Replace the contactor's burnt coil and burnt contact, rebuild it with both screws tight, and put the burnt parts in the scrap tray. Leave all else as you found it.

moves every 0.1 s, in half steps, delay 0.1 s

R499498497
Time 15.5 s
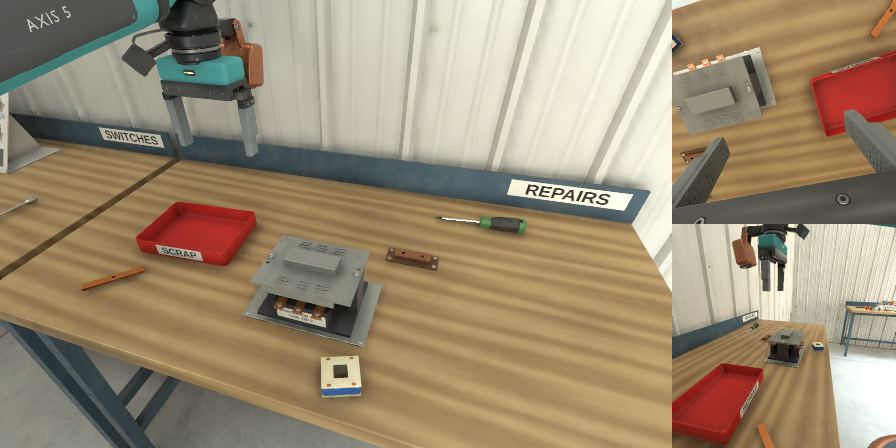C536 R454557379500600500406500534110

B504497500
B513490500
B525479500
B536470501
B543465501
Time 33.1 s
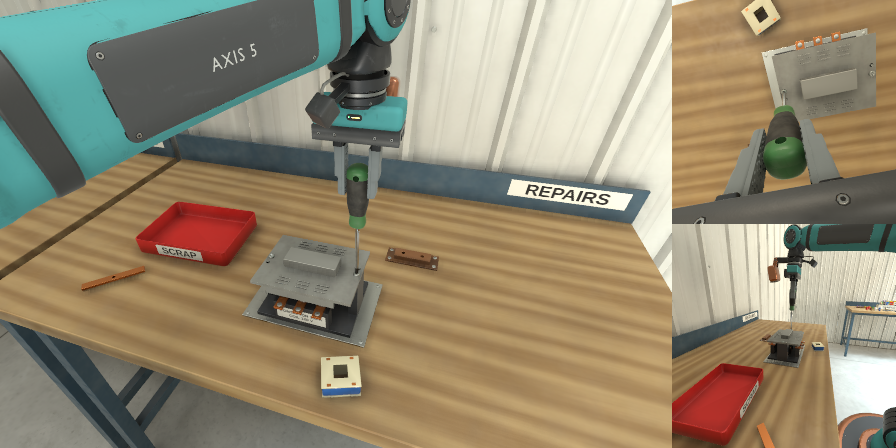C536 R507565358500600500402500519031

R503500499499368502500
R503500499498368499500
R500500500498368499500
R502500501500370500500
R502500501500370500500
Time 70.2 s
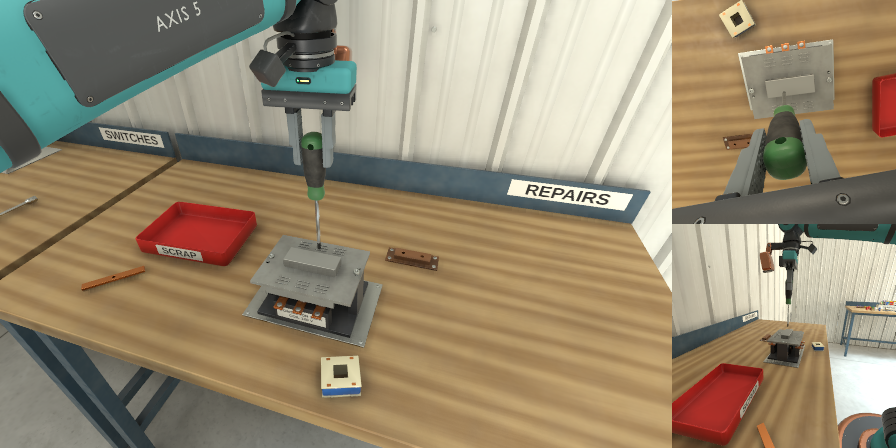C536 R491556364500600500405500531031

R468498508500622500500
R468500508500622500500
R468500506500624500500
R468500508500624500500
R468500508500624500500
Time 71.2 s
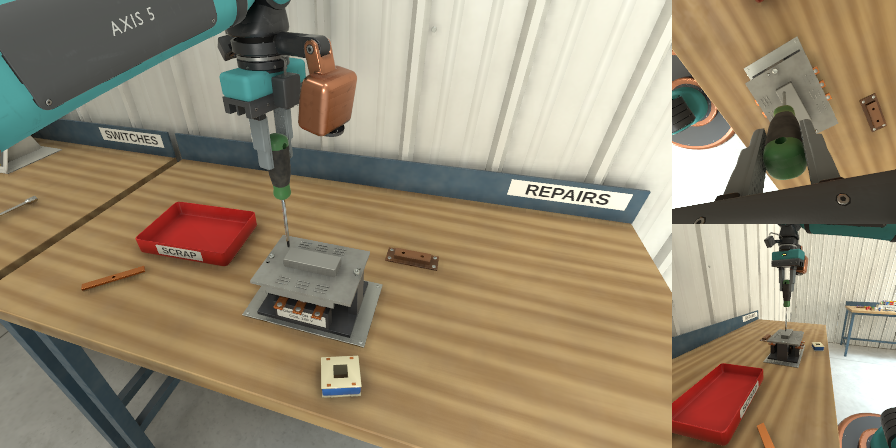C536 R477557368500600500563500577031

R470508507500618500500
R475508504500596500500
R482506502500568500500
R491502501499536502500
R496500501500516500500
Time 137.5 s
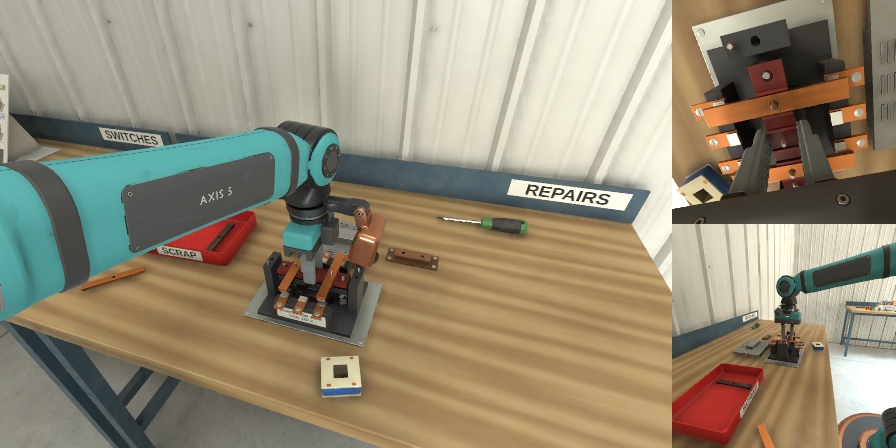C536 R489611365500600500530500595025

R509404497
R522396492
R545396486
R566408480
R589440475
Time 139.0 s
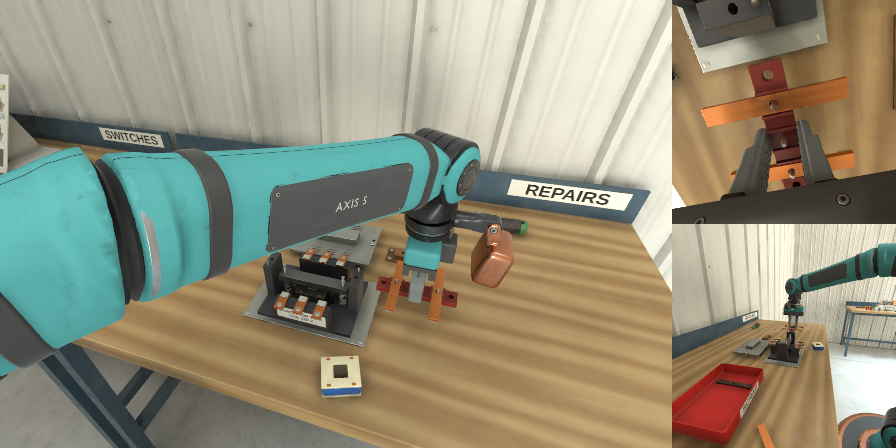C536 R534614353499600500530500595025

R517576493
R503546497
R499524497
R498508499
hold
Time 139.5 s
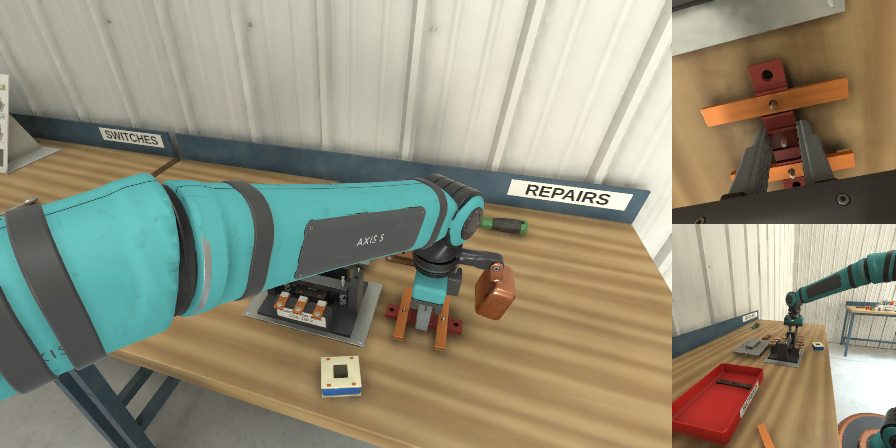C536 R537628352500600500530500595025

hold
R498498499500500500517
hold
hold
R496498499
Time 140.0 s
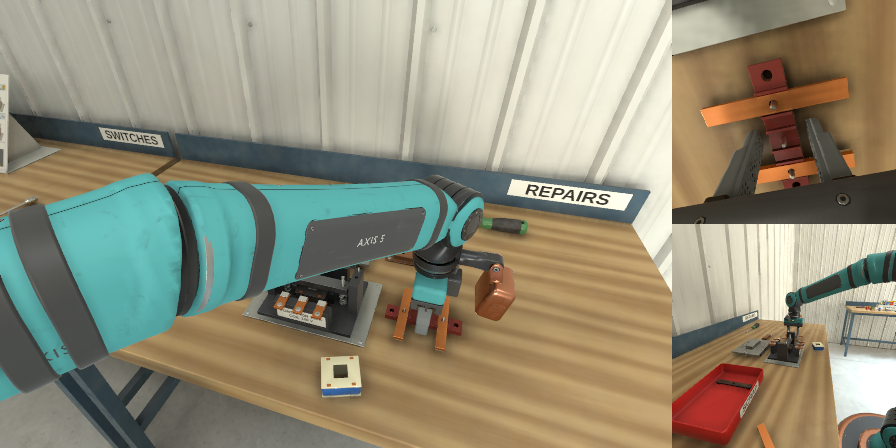C536 R537628352500600500530501595042

hold
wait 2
R498486499
R496470499
R485444501
R468424506
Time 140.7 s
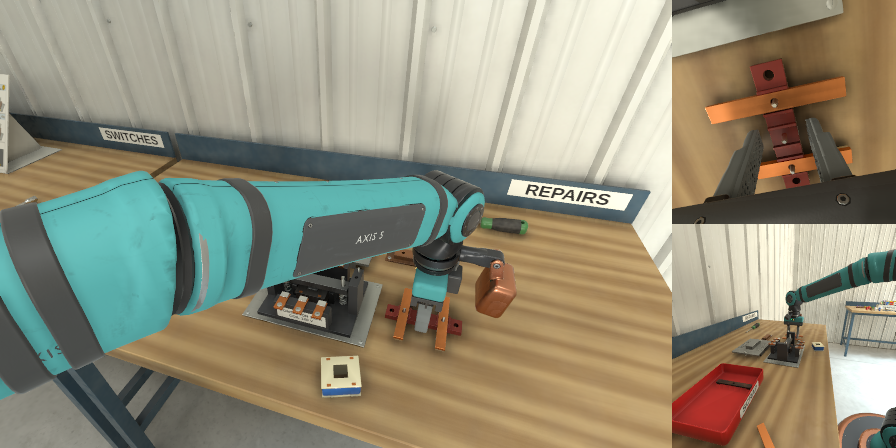C536 R537625352500600500530501595042

R438408515
R410404522
R387406529
R375414532
R366430535502500501500
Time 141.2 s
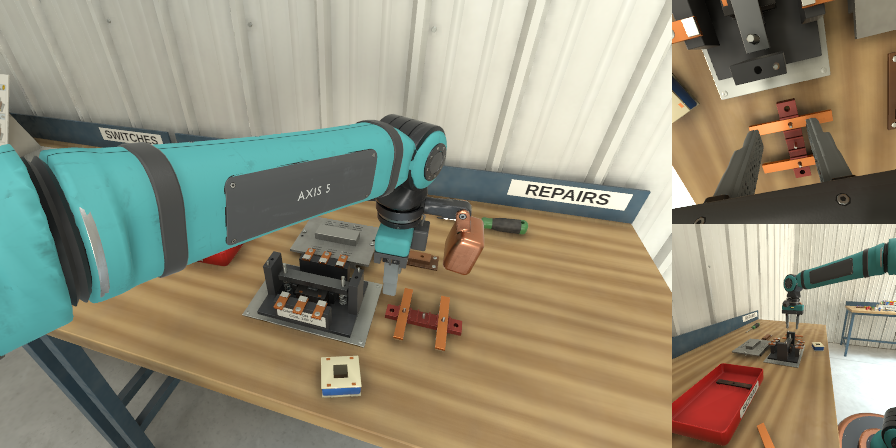C536 R520606357500600500531500595042

R364448534
R371484532
R389520528
R422558518
R456576511
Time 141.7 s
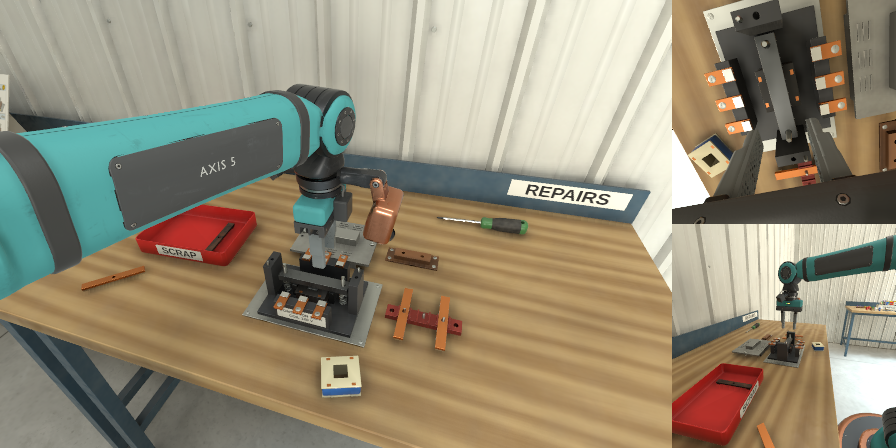C536 R492600364501600500530500595042

R482580504
R494568500
R498548499
R499528497
hold
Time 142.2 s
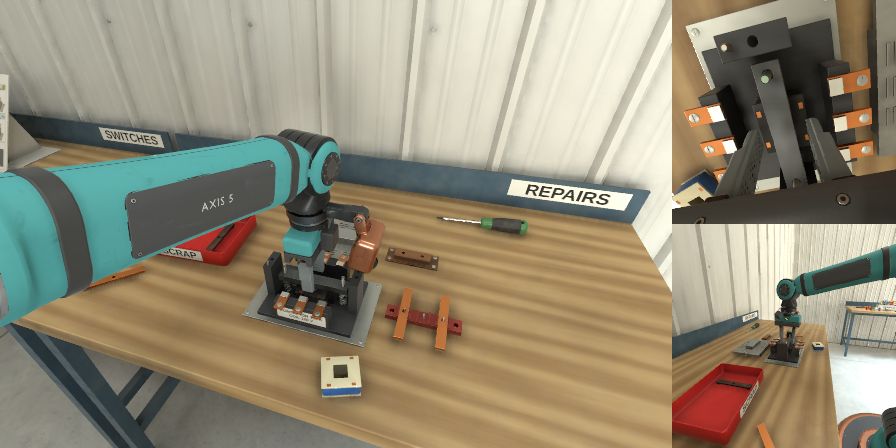C536 R489615365500600500530500595042

hold
hold
R500498500500500500460
R500498500500500500460
R499498497500500500463
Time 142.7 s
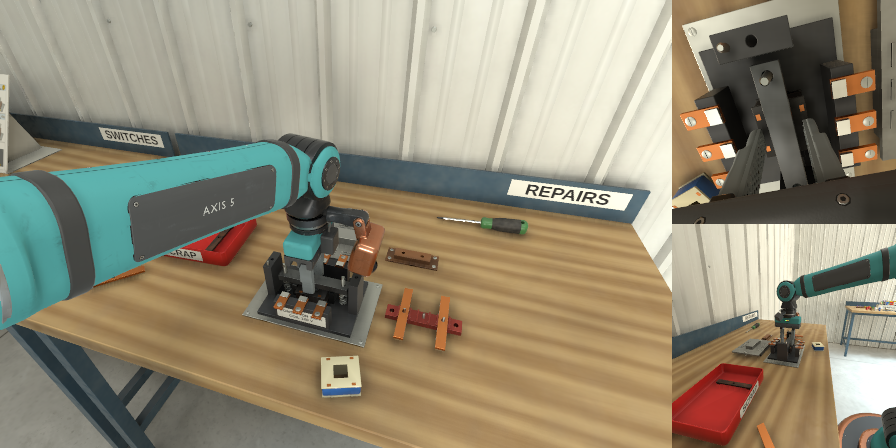C536 R489617365500600500530500595026

R499498497
hold
hold
R498486499
R499470497
R499444497
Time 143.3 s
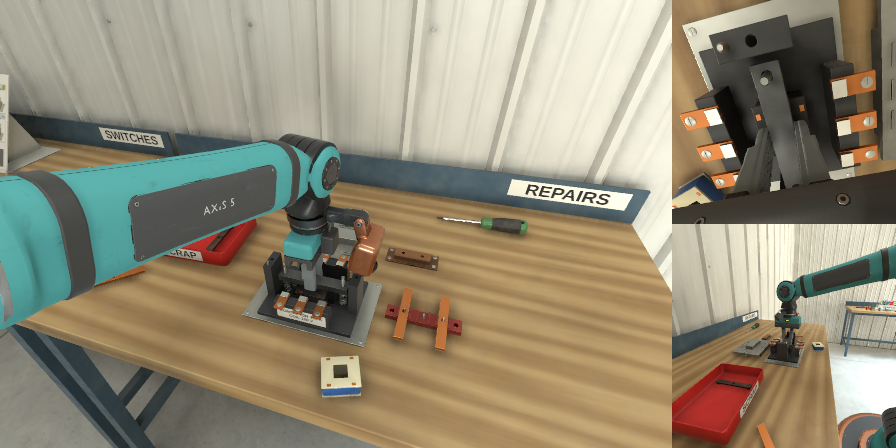C536 R488616365500600500530500595021

R499422497
R489404501
R473394504
R443398506
R412412510
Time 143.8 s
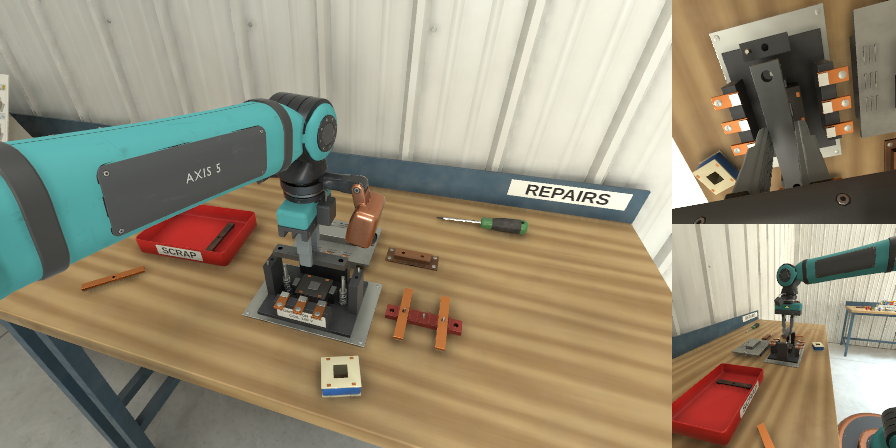C536 R487600365500600500531500595021

R382450513
R366492516
R361538517
R366570516
R377594513
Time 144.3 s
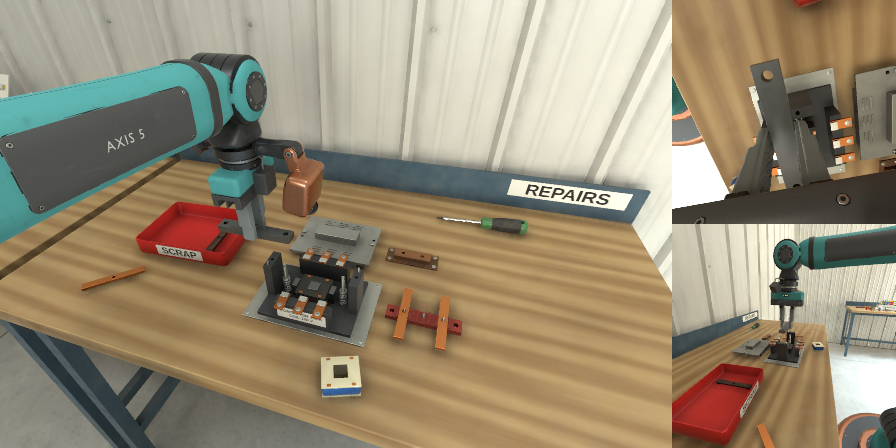C536 R462591368501600500531500595021

R386608512
R399616510
R415618509
R441606505
R463586502
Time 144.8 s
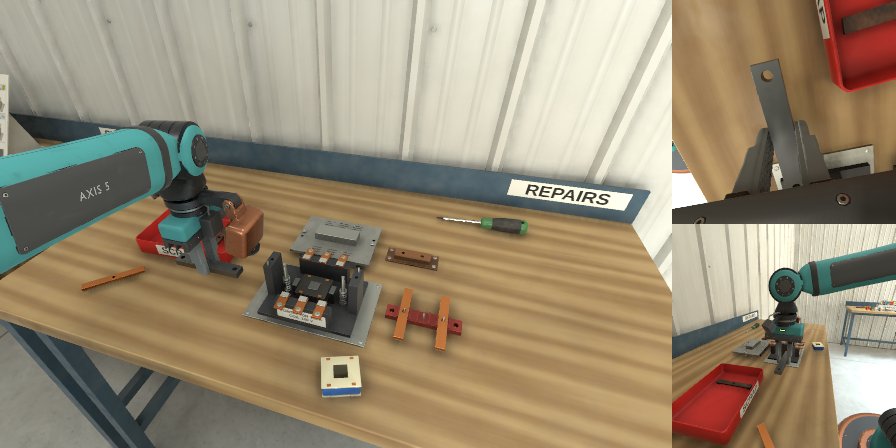C536 R438615372500600500530500595021

R484556499
R494530498
hold
R501502498
hold
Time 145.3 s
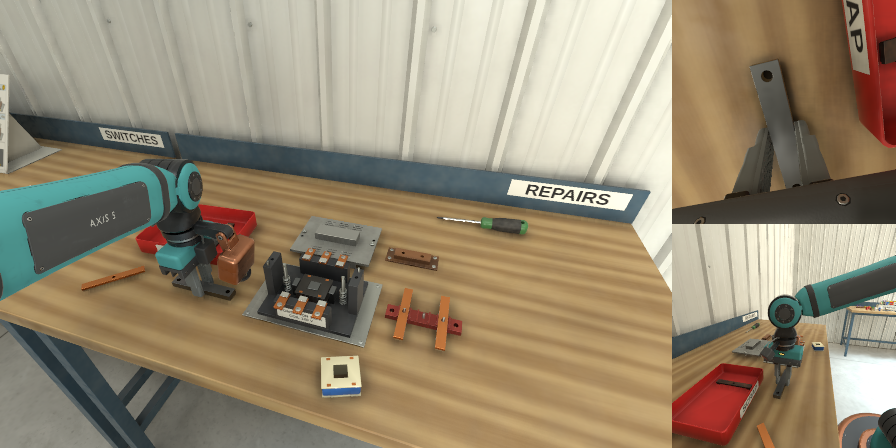C536 R433628372500600500530500595021

hold
hold
R501498498500500500536
hold
hold
hold
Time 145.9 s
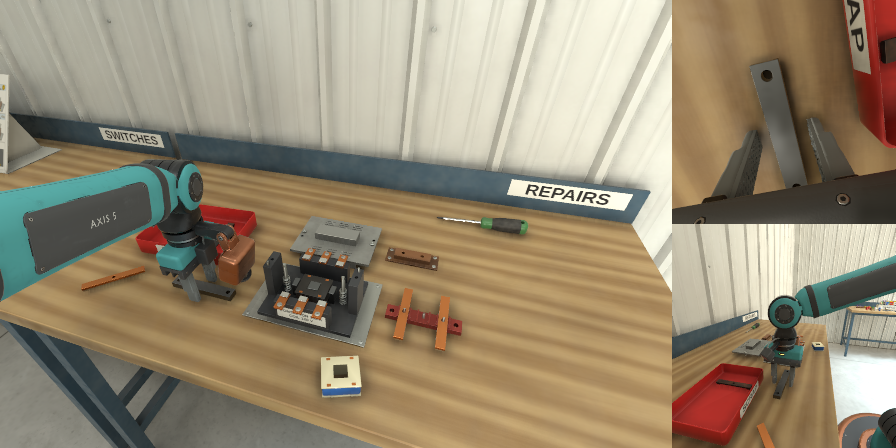C536 R433628372500600500530500595055

hold
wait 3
R501486498
R507472498
R525448494
R549428491
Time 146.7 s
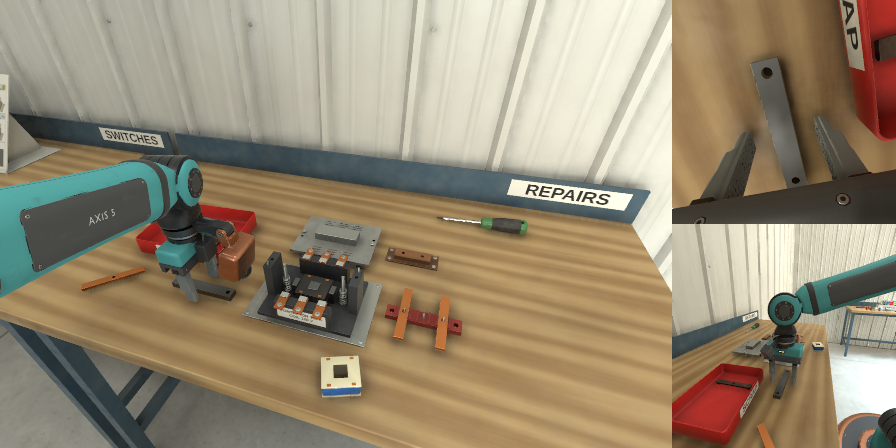C536 R434625372500600500530500595057

R580414487
R604408486
R620412483
R627416481
R631428481
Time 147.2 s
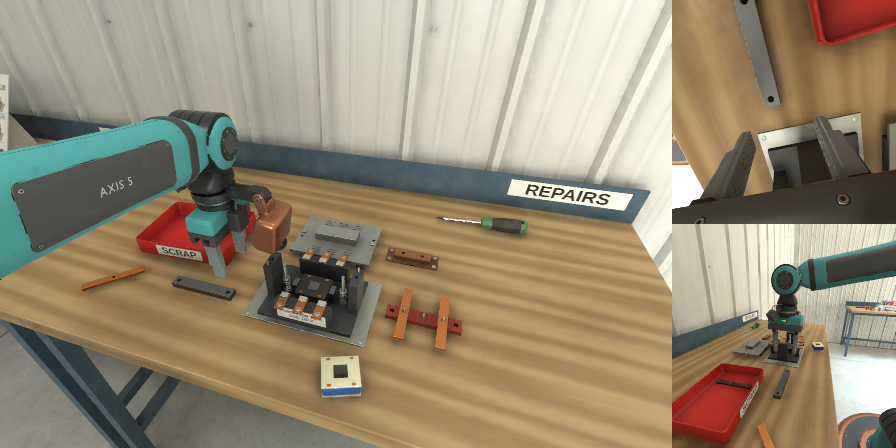C536 R454606369499600500530500595057

R635442480
R633472481
R622504482
R593542487
R560568491
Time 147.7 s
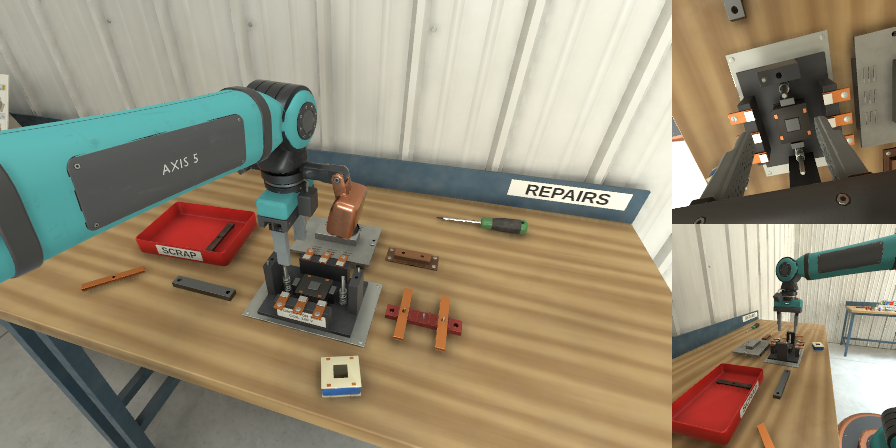C536 R483599366499600500530500595057

R530582493
R510584495
R501576498
R498564499
R498544499
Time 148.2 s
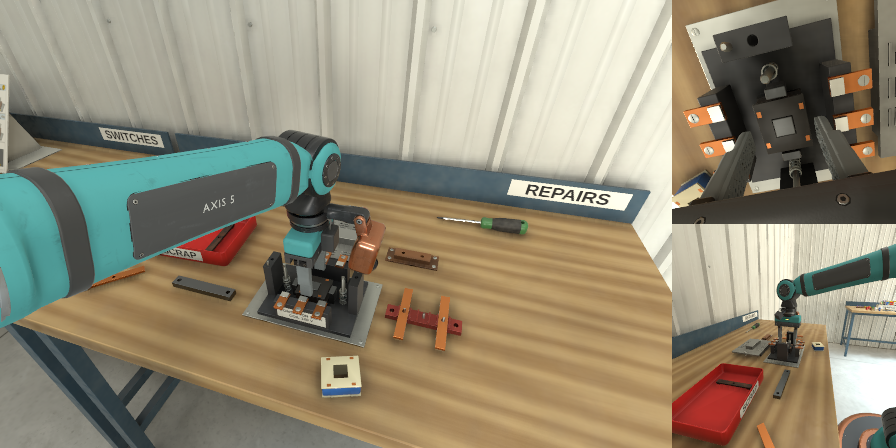C536 R488617365500600500530500595057

R501524498
R499510497
hold
hold
hold
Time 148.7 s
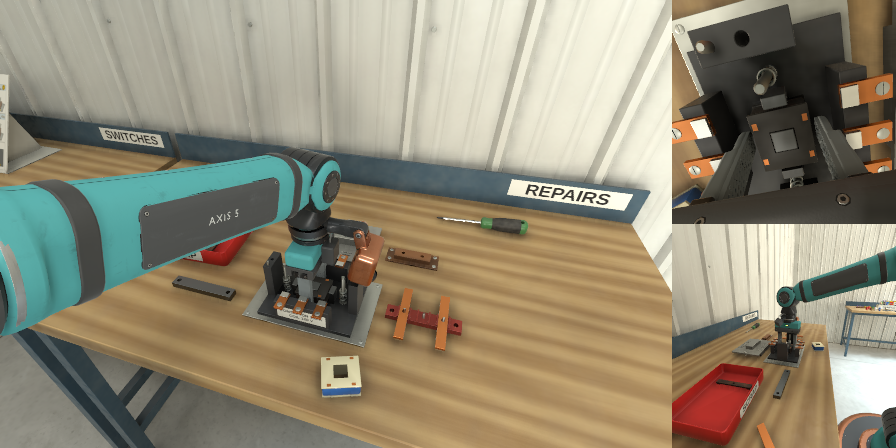C536 R488622365500600500530500595057

R501496498500500500460
R501498498500500500460
R498498499500500500460
R498498499500500500490
R498498499500500500490
R499498497500500500490
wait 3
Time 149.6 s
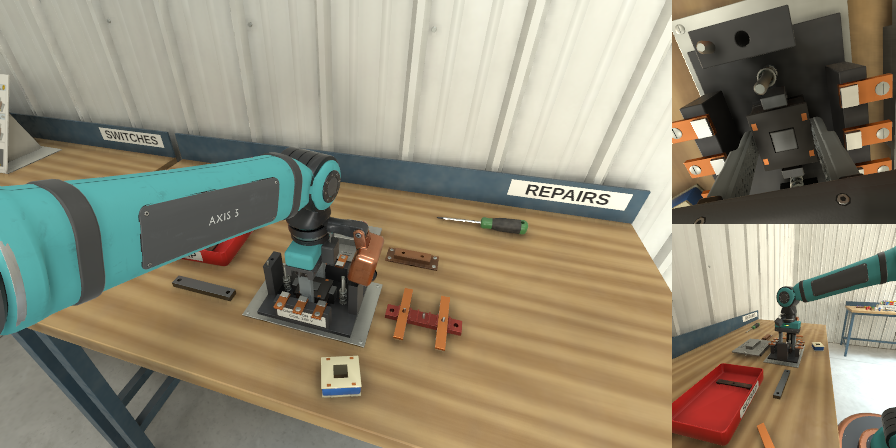C536 R488622365500600500530500595049

hold
R500488500
R500474500
R500450500
R499430497
R499414497
R496408499
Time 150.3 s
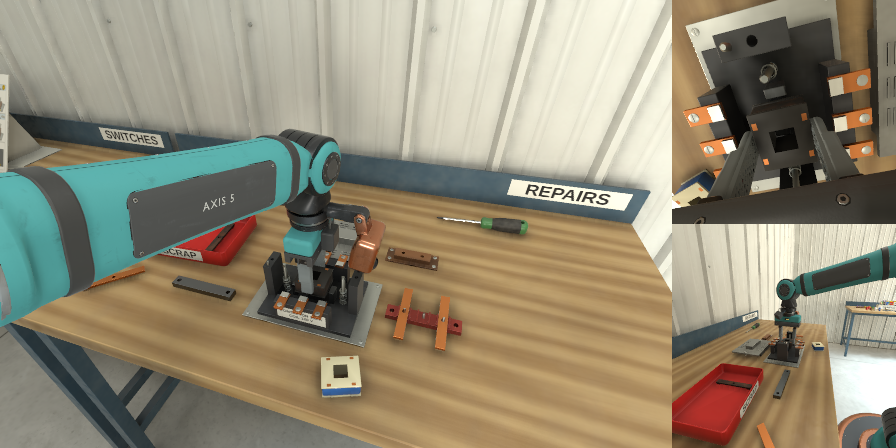C536 R489613365500600500530500595049

R490408505
R477410513
R451420532
R425434548500498500500
R402458566
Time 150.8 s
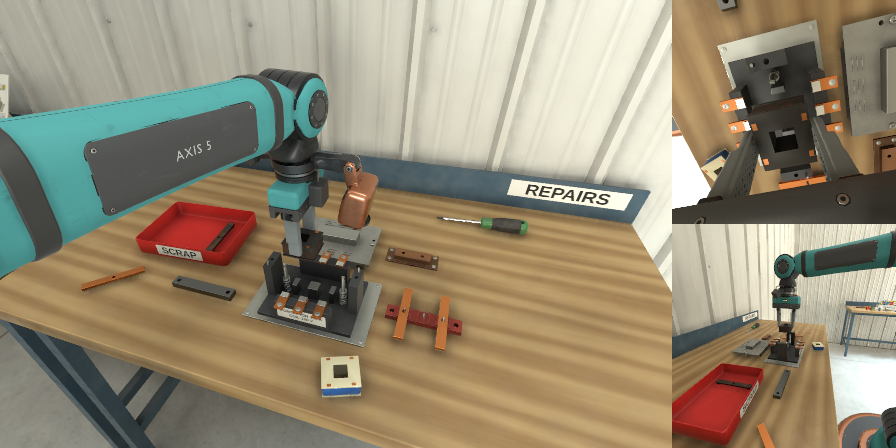C536 R483594368500600500531500595049

R388480574
R380504580502498501500
R378522579502496501500
R381538578
R383548579
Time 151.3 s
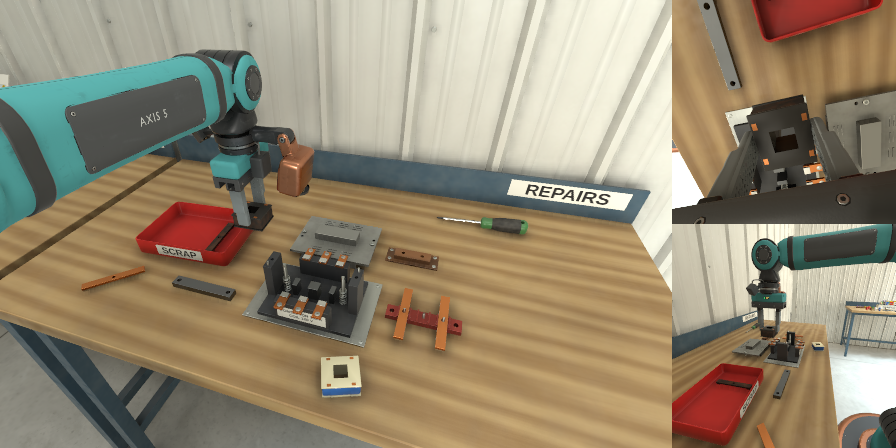C536 R458593386501600500528500596049

R386554576501498503500
R386560576
R389564572499496502500
R392570571
R399574567
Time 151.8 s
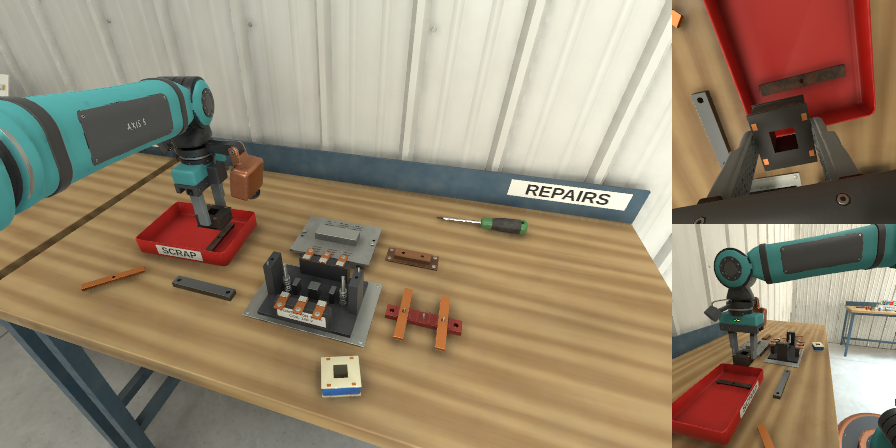C536 R433606403500600499527500596049

R411576559502498501500
R435568543
R459558526
R482538511
R493522502
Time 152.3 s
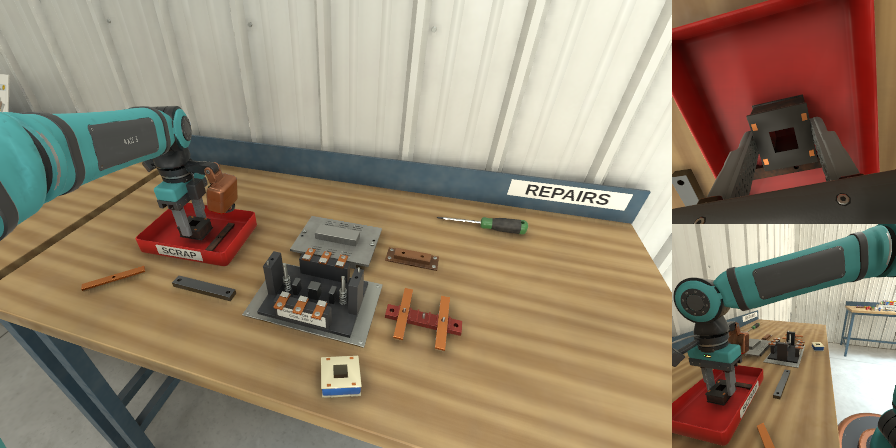C536 R416622414501600500525500597049

R499506497
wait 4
R503496499
R505496497
hold
hold
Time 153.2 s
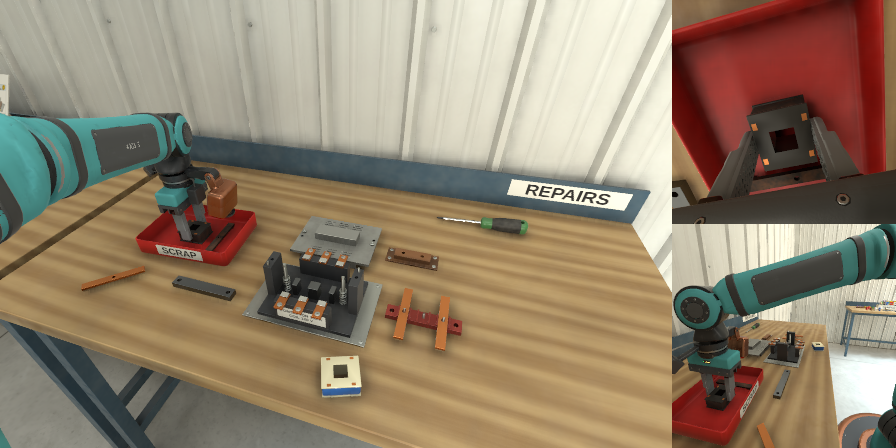C536 R416624414500600500525500597049

R501496498
hold
hold
R501498498500500500515
hold
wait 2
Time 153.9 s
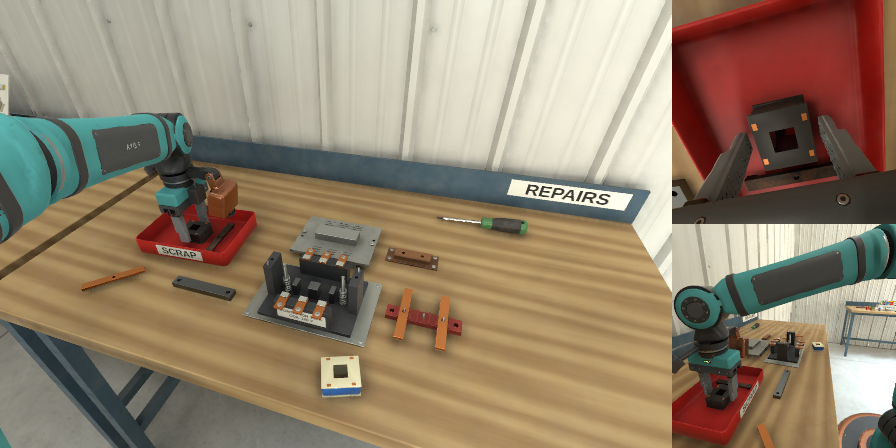C536 R416624414500600500525500597064

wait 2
R501486498
R504470495
R510444484
R521424469500498500500
R540414444500496500500
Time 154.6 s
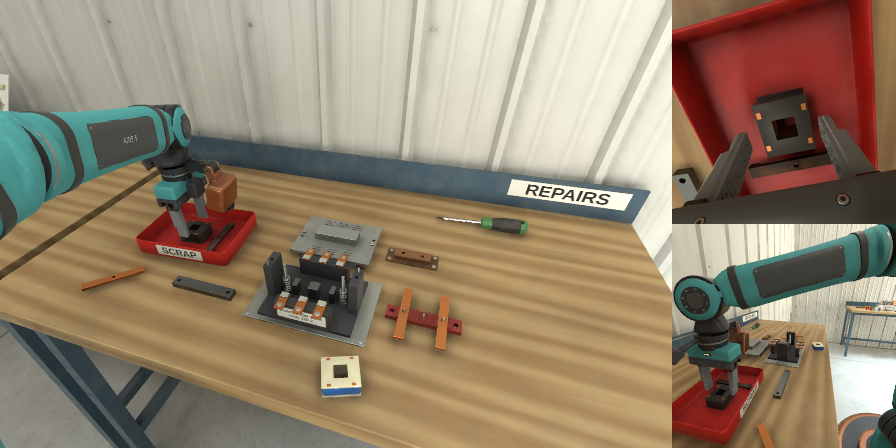C536 R417618413500600500525500597064

R560414421500494500500
R578422400500494500500
R588430390500492500500
R593444386500492500500
R596454385500492500500
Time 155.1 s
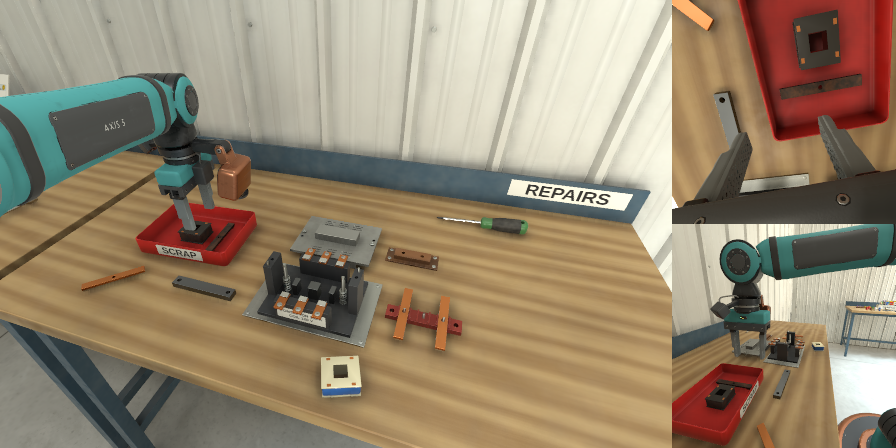C536 R432600394500600500521500598064

R600462384500492500500
R602470385498490499500
R605480383498490499500
R605488383499490497500
R607496384499492497500
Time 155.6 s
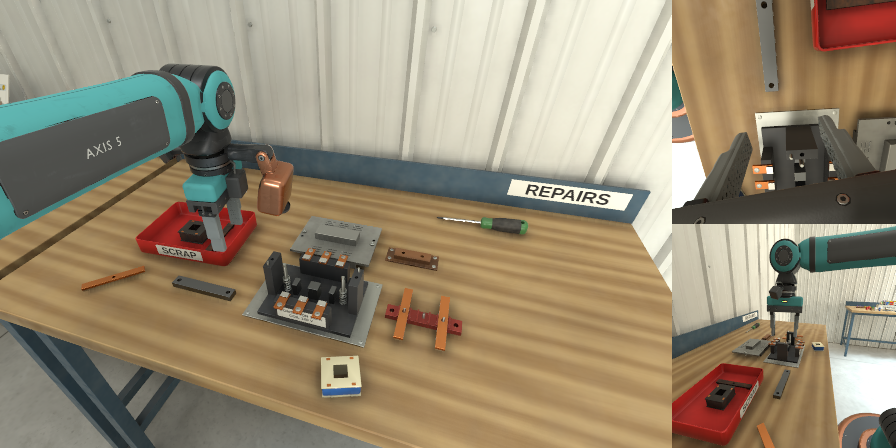C536 R455593368499600500513500599064

R609504385499492497500
R608516387499492497500
R607526388499490497500
R608536393499490497500
R607548397499492497500
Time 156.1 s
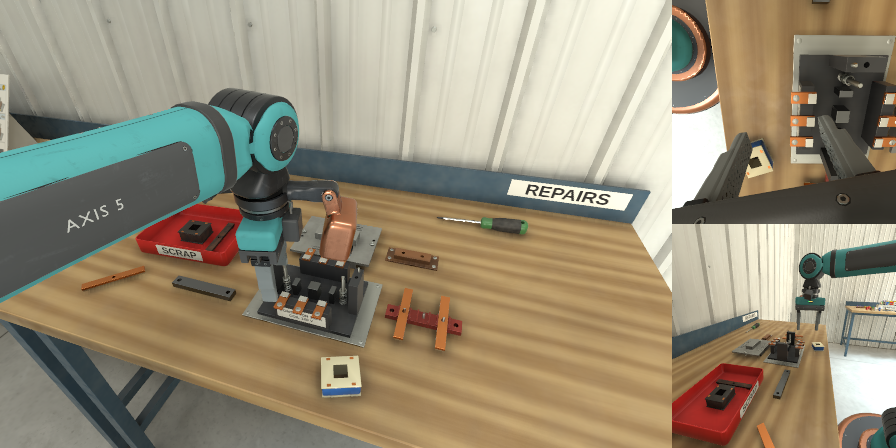C536 R479596343499600500507500600064

R602560405499492497500
R589568416499492497500
R569564439
R548550459
R524528479499498497500
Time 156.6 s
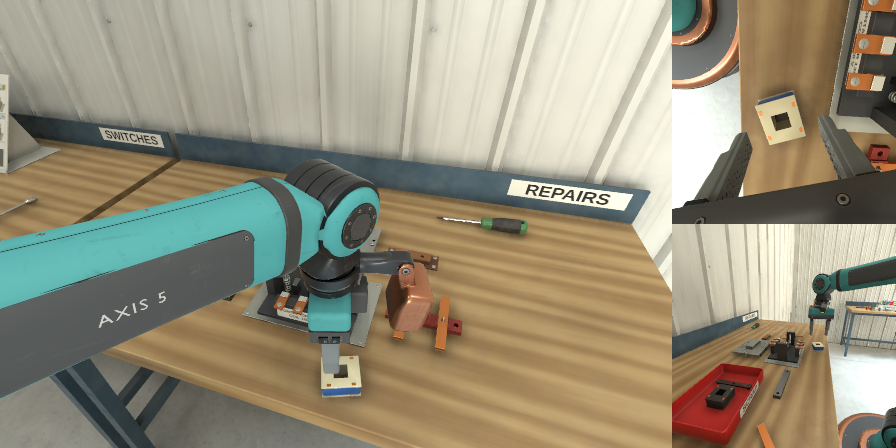C536 R499609325499600500501500600064

R510512491
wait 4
R498498499
hold
hold
R497500501502498501500
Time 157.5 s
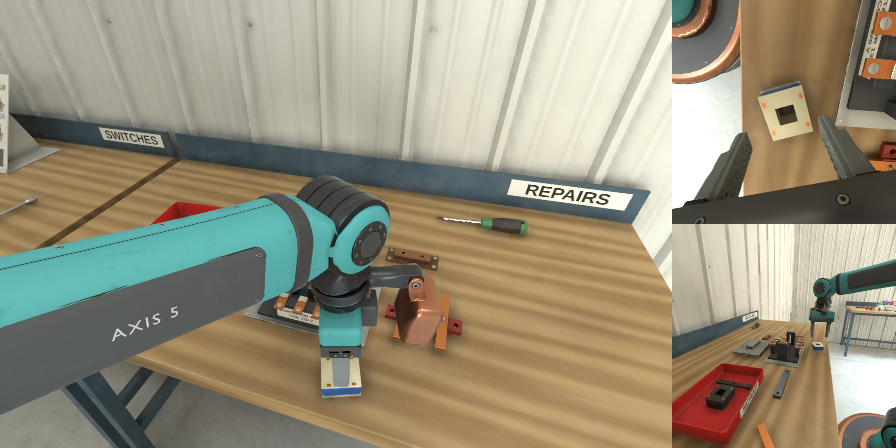C536 R501612323500600500500500600064

R497502503502494501500
R497518503500492500500
R497538503
R497554501500496500500
R498558499
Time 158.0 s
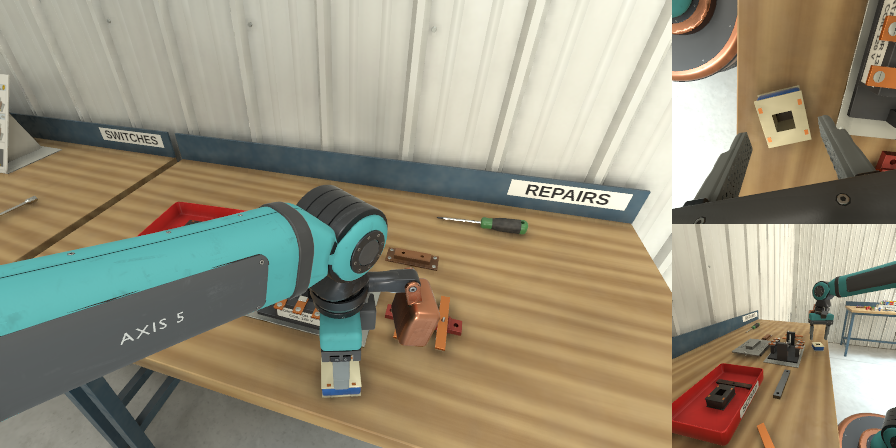C536 R500617324500600500496500600064

R499544497
R499528497
hold
R500504500
R500500500
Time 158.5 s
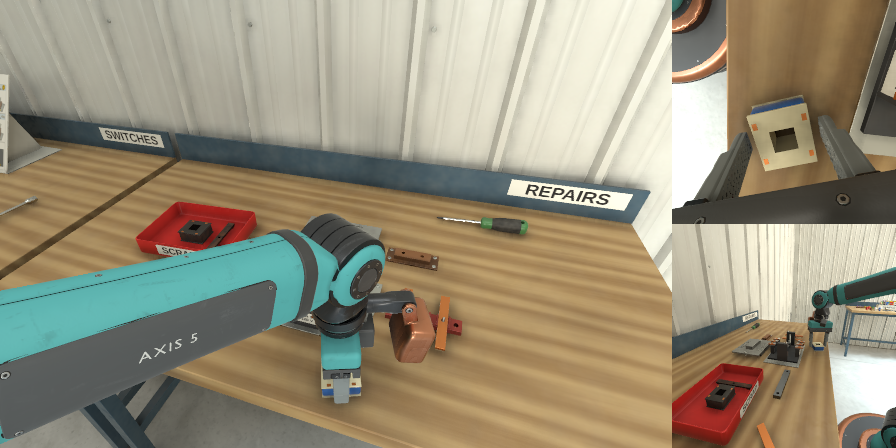C536 R500625324500600500496500600064

hold
hold
R499498497500500500460
R499498497500500500460
R499498497500500500460
R498498499500500500490
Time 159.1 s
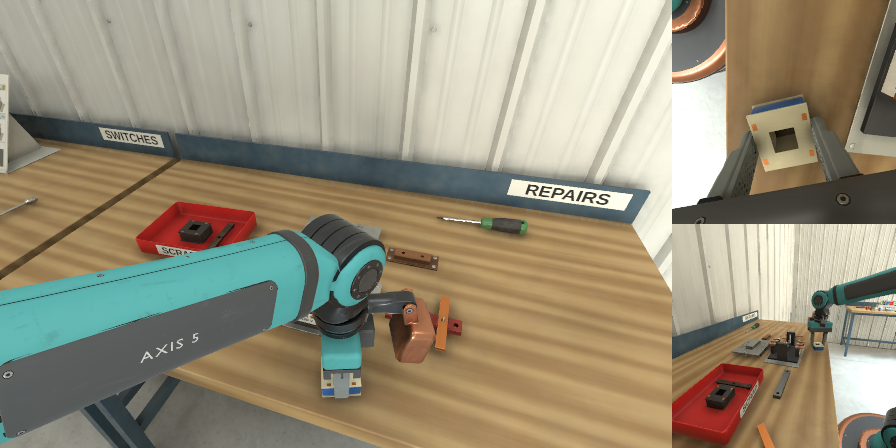C536 R500625324500600500496500600049

R498498499500500500490
R498498499500500500490
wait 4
R499486497
R496472499
R491442503500504500500
R484418511500508500500
R473394529500516500500
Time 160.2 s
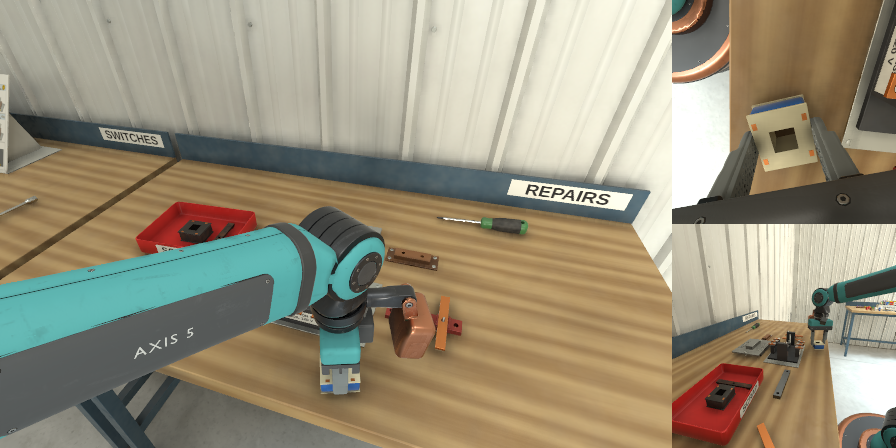C536 R500621324500600500496500600049

R467386548500520500500
R464390570500524500500
R466402590500526500500
R468430607502526501500
R472458619501526503500
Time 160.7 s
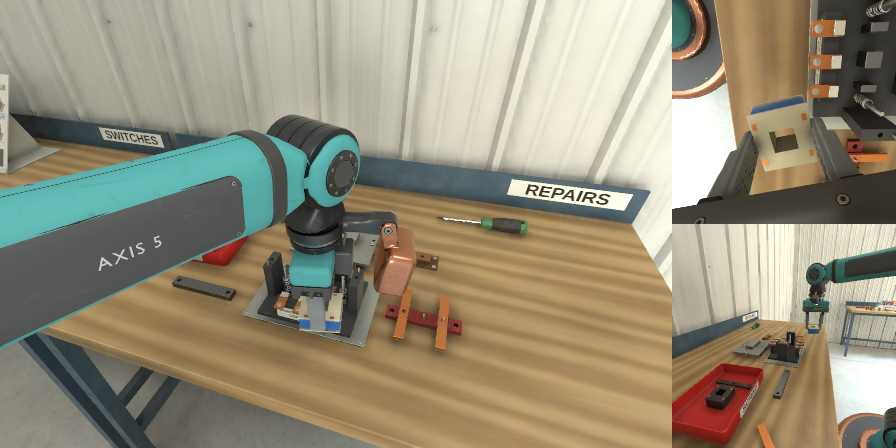C536 R493597336501600500512500599049

R479494619501524503500
R486520611500520500500
R492532586502514501500
R493532557502508501500
R497518527502504501500
